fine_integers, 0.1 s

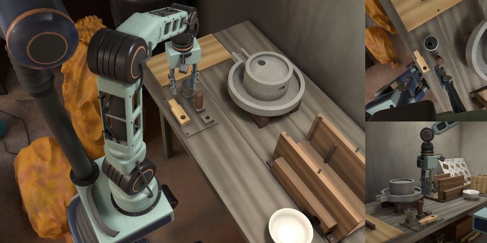R 322 232 167, 0 0 -100, 98 -22 0, 54. Base. Camera -54 -475 1070, 27 52 -81, 87 -49 -2
32239,23236,16714,-24501,-19640,-69,5391,0,0,0

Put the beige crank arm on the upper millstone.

30981,23704,13914,-22970,-21395,-204,5391,1,0,0
